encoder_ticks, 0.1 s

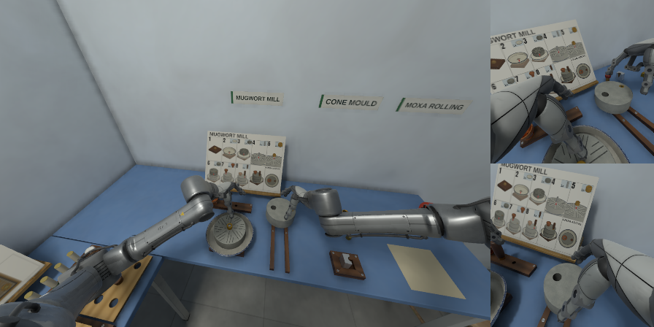R joints 69 54 -99 111 13 -41 123, 644 -81 143, 4 42 -91, 100 0 5, 104, tips 9 -10 133, 26 112 135, 7 112 135, -11 44 71. L joints 23 38 -34 122 31 -67 57, 599 122 164, 1 -42 -91, -99 13 -8, 104, tips 9 10 133, 25 -110 136, 7 -113 135, -11 -44 71. Torso joints 782. Base. Camera 142 14 716, 80 13 -59, 16 -99 0
2829,2661,923,3314,2197,1577,3451,104,9,-10,133,26,112,135,7,112,135,-11,44,71,2311,2477,1658,3438,2399,1285,2692,104,9,10,133,25,-110,136,7,-113,135,-11,-44,71,782,0,0,2048

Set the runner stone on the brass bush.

2786,2715,952,3247,2178,1725,3451,104,8,-10,133,26,112,135,7,112,135,-11,44,71,2351,2400,1636,3367,2355,1286,2727,103,9,10,133,26,-113,134,6,-112,135,-11,-44,71,781,0,0,2048
